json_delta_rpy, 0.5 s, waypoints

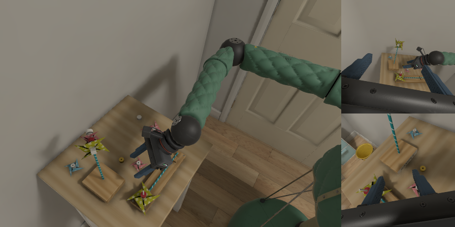R 780 175 97, 58 41 -71, 58 -82 0, 62. L 549 407 342, 88 -43 -19, -44 -90 -1, 110. Camera 623 473 782, 14 -61 -78, -94 -32 8

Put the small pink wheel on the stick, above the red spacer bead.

{"right": {"position": {"x": 6.0, "y": -49.4, "z": -36.1}, "rotation": {"roll": 0.1, "pitch": 0.0, "yaw": 0.0}}, "left": {"position": {"x": -0.3, "y": 0.8, "z": -0.1}}}
